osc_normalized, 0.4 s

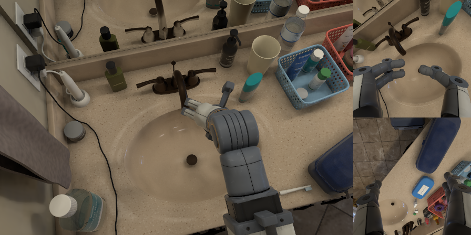R 676 38 253, 0 0 -100, 0 100 0, 126, tips 0 -75 146, 12 74 147, -12 74 147. L 440 549 194, 38 34 -86, 26 -93 -26, 26, tips 0 22 129, 12 -21 131, -12 -21 131. Camera 168 460 859, 31 20 -93, 53 -85 -1

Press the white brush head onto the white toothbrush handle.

[0.000, 0.000, 0.000, 0.000, 0.000, 0.000, -1.00, 0.000, 0.000, 0.000, 0.000, 0.000, 0.000, 0.000, 0.000, 0.000, 0.101, -0.502, -0.098, -0.133, 0.245, -0.372, 0.59, 0.000, 0.000, 0.000, 0.000, 0.000, 0.000, 0.000, 0.000, 0.000]
